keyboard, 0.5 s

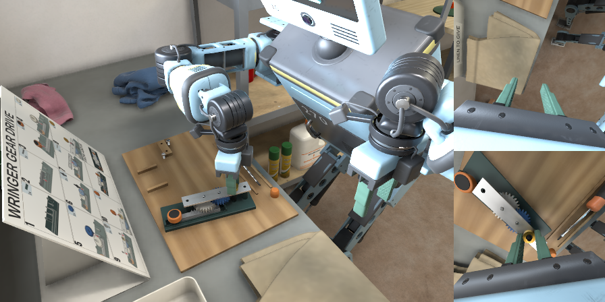R -11 593 593, 0 100 0, 23 0 97, 23. L 220 439 395, 0 100 0, 83 0 56, 48. Base. Camera 1466, -3 64 77, 100 4 0

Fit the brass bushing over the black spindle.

R> e23 x6
